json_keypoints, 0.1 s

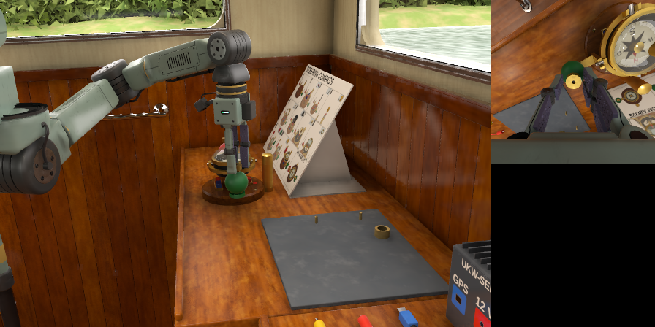R 650 30 940, 0 0 -100, 56 83 0, 35. Base. Camera 437 -937 1266, 22 92 -32, 97 -25 -4
{"arm": {"points": [649.6, 30.3, 1060.4, 634.4, 7.5, 940.4, 665.3, 53.1, 940.4]}, "base": [0.0, 0.0, 0.000]}

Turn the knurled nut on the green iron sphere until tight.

{"arm": {"points": [649.6, 30.4, 1060.4, 637.7, 5.6, 940.4, 662.0, 55.1, 940.5]}}
